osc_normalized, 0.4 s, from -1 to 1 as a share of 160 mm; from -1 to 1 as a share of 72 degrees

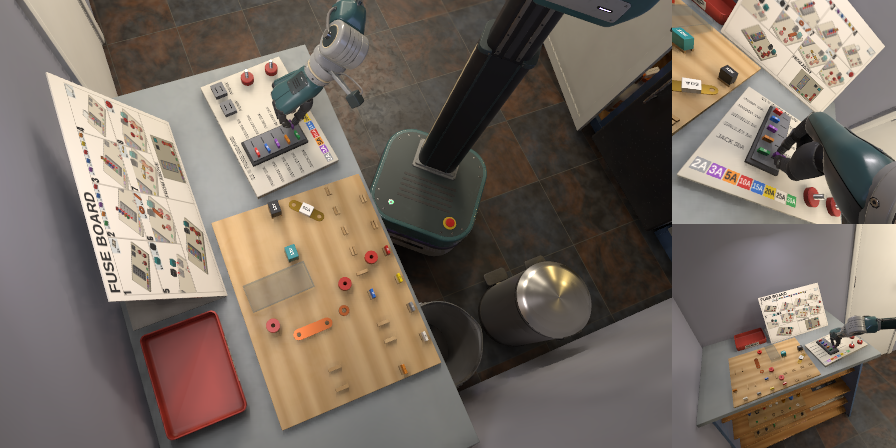R 323 -419 57, 4 -3 -100, 69 -72 5, 0, tips 15 39 124, 16 54 125, 7 45 63, -10 43 56, -22 42 51. Base. Camera 839 -220 1045, -32 -3 -95, -33 94 8

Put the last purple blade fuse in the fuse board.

[-0.001, 0.004, -0.022, 0.000, 0.000, 0.000, 1.00, 0.000, 0.000, 0.000, 0.000, 0.000, 0.000, 0.000, 0.000, 0.000, 0.000, 0.000, 0.000, 0.000, 0.000, 0.000, 0.000, 0.000, 0.000]
